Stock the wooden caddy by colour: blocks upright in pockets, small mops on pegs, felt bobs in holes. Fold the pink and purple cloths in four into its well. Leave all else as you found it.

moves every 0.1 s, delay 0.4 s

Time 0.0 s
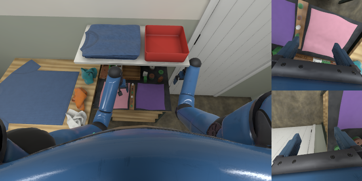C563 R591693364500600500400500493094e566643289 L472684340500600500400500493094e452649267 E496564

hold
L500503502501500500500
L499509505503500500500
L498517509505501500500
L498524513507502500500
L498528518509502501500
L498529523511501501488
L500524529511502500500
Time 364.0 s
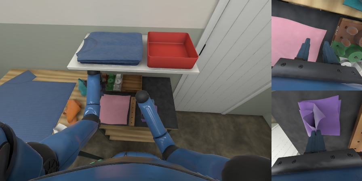C554 R524680339530594515404529504003e543649264 L432682375500600500504500600038e441637297 E503554

R490510500497501495500
R490510500497501495500
R490509500497501496500
R491508501498501496500
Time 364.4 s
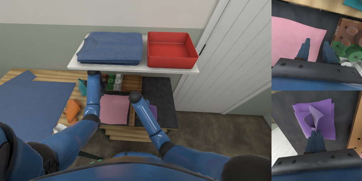C554 R519685340537592511407537504003e539648267 L432682375500600500504500600038e441637297 E503554

R493506500498501497500
R495504500498501498500
hold
hold
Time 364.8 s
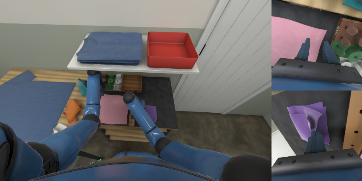C554 R515689340544589506410544503003e535645271 L432682375500600500504500600038e441637297 E503554

hold
hold
hold
R499500500501499496500
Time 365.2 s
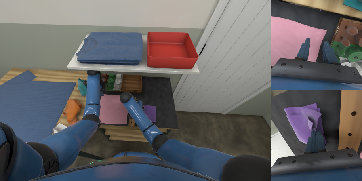C554 R513692340548588503412547504003e532644274 L432682375500600500504500600038e441637297 E503554

R499501500501499493500
R498501500501499493500
R498500499501499493500
R498500499501499492500
R498500500501499492500
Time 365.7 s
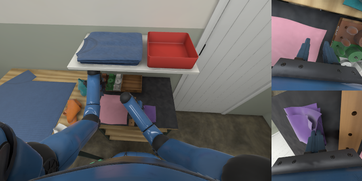C554 R513692340549587504413549503003e532644274 L432682375500600500504500600038e441637297 E503554

R499500500501499493500
R499500500501499494500
R499500500501499496500
hold
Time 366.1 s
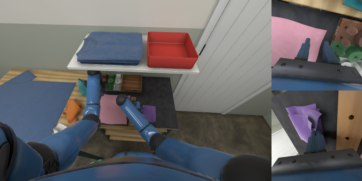C554 R512692340559581506419559503003e528642275 L432682375500600500504500600038e441637297 E503554

hold
R500500499500500500514
R500500500500500500510
hold
